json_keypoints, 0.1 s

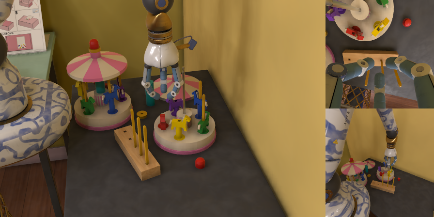R 481 -31 207, 1 0 -100, -22 -98 0, 22, tips 0 -19 147, 17 10 147, -16 9 147. Base. Camera 339 -945 759, 12 83 -55, 98 -18 -4
{"arm": {"points": [480.3, -31.0, 327.1, 485.5, -11.1, 207.1, 476.3, -51.7, 207.1], "thumb": [0.0, -18.5, 146.5], "index": [16.6, 9.6, 146.8], "middle": [-16.4, 9.3, 147.2]}, "base": [0.0, 0.0, 0.000]}

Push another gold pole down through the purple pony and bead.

{"arm": {"points": [433.2, -25.7, 315.9, 433.3, -5.2, 195.8, 432.4, -46.9, 196.0], "thumb": [0.0, -18.1, 146.6], "index": [16.4, 9.4, 146.7], "middle": [-16.5, 9.4, 147.1]}, "base": [-0.1, 0.0, 0.000]}
